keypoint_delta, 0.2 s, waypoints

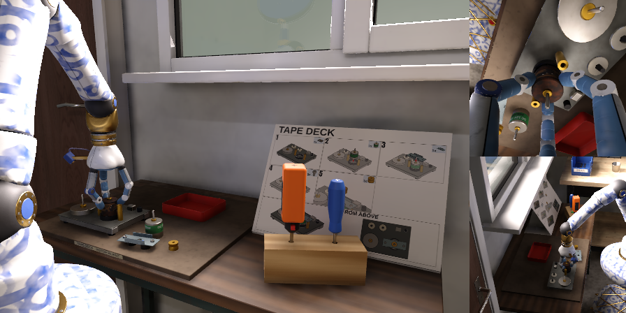R -328 296 868, -1 100 1, 48 -1 88, 36, tips 0 -26 146, 22 12 146, -23 14 146. Base. Camera 377, 0 20 98, 100 1 0

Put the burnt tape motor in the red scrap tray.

R513456509508500509493501483t500514495i484491492m516491492 B500500500
